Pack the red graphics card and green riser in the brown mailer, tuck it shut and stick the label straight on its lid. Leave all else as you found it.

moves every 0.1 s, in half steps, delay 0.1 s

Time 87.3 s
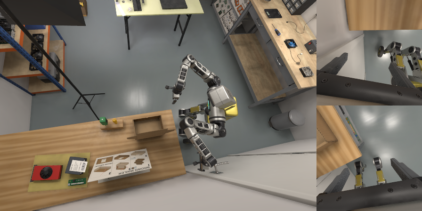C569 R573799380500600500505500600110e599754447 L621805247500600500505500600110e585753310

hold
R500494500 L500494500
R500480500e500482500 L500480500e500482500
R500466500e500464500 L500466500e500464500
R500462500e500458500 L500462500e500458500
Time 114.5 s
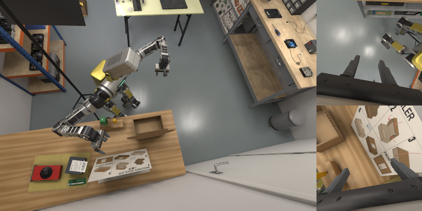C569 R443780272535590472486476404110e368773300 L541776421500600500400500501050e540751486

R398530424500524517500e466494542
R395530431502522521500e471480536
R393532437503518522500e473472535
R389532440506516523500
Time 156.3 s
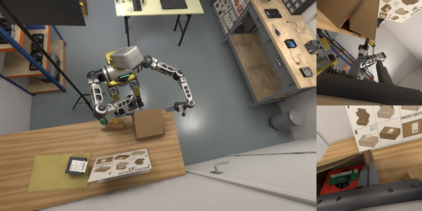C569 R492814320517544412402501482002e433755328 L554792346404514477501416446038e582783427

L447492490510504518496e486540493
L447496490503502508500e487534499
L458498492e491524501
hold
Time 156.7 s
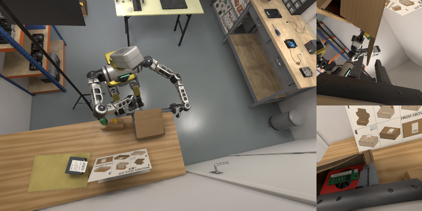C569 R492814320517544412402501482002e433755328 L544790345402500481512422439032e579792424

L494500499500500500468
hold
hold
hold
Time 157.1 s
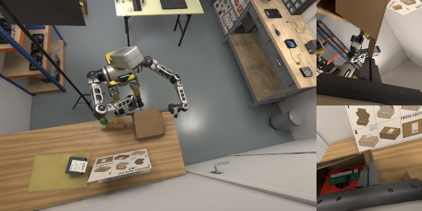C569 R492814320517544412402501482002e433755328 L542790344402500481512422439002e578794425

hold
hold
R500504500503500501518
hold
hold
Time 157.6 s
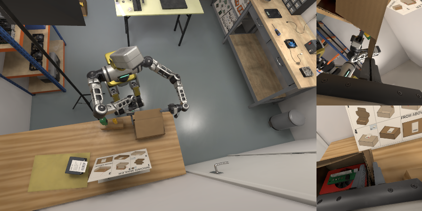C569 R492815320517545412402501482020e433755328 L542790344402500481512422439002e578794424

hold
R498494508
R494484531
R483472546e513478508
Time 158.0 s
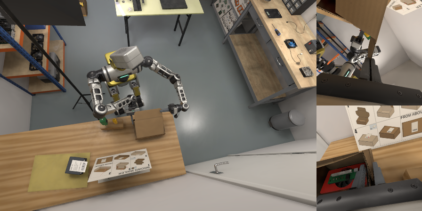C569 R491814322517546413402501482020e433755328 L542790344402500481512422439002e578794424

R459462542e501448512
R441460528502496503505e471434507
R434464506505488511500e432438500
R444472492511478519509e402444498 L500504500492498498500
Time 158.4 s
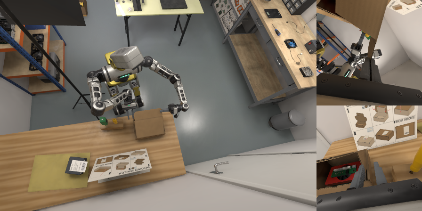C569 R482806330519547414402500479025e432746330 L542790344402500481512422439002e578794424

R469482490515466526500e397452504 L499510506475498495500e491526504
R490488492517458532509e401462511 L498518508458498492500e484538506
R497492495519456535500 L498522508451500492500
R499492496519456535510 L499522506450500490500
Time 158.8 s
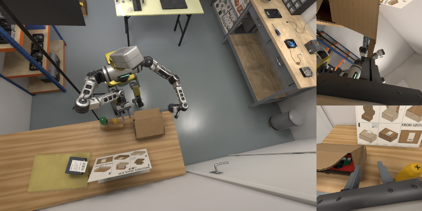C569 R476802328529561426413484453044e410735331 L542792346402500481508410458002e576798425

R500492493519456535500 L499522506447500490500
R500494493519456535512 L499524503447500490500
R501498494519454535500 L500524500448500491500
R503502493519454535514 L501524497448500491500
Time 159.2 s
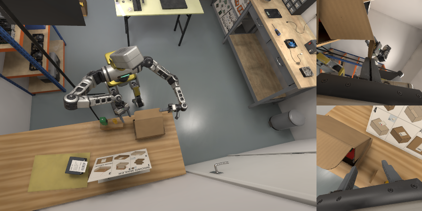C569 R476800327531579447440473424065e395732335 L541797347402500481501400494002e574802426

R505506489519456535500 L501522494447500490500
R507508488519456535514 L500522493447498490500
R507510488519454535500 L502522492447498490500
R508510490519454535514 L500520490448500491500
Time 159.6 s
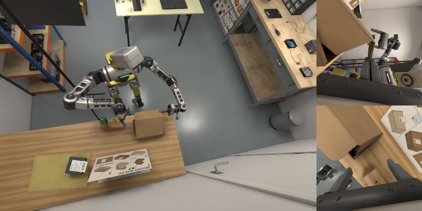C569 R477802324523592469477475406093e394732335 L541802346402500481493406532002e571806425

R512510489519454535500 L501518487448500491500e490506485
R526510492517458532503 L503518486448500491500
R553508500511470524500e589504493 L503516486450498490500
R579508510507482514500e604502500 L502512489461498492500
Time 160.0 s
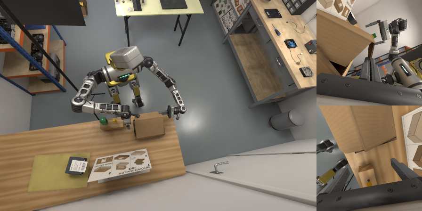C569 R481804323506599487513487402110e405734332 L542807344402500481488425565002e569808421

R596510517502492506500e605508506 L501504494479500497500
R602510518e602514511
R602508518499500498500e599518518
R596508517499500498493e591520523
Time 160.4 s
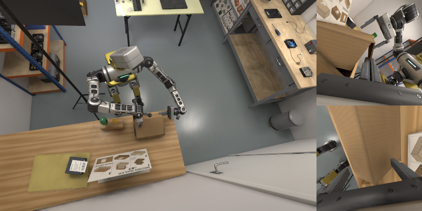C569 R503806326501599490519490402110e428736333 L542808342402500481486434574002e568809419

R578508515e573520523
R561506512499500498488e558518521
R551508507e547516519
R539506505
